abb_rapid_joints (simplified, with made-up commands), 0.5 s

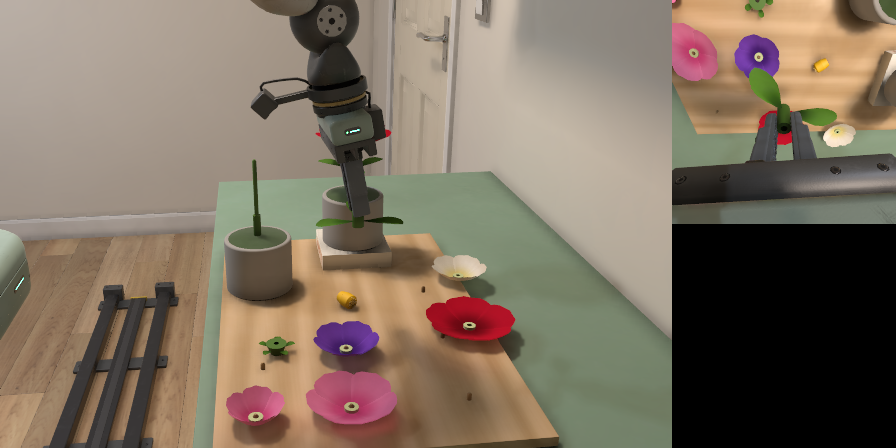R joints -4 25 2 104 -2 41 3, 578 50 975, 18 1 -98, -7 100 0, 14. Torso joints 513. Base. Camera 455 -760 1275, 11 92 -37, 99 -12 0
MoveAbsJ [-4.0,25.2,1.9,103.6,-1.9,40.8,3.1], v10, fine, tool0;
g_MoveTo 13.7;
Set_torso [513.2];
Set_base [0.0,0.0,0.0];

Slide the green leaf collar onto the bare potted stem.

MoveAbsJ [-14.9,14.6,3.1,111.0,-4.6,44.6,17.0], v300, fine, tool0;
g_MoveTo 11.8;
Set_base [0.0,0.1,0.0];
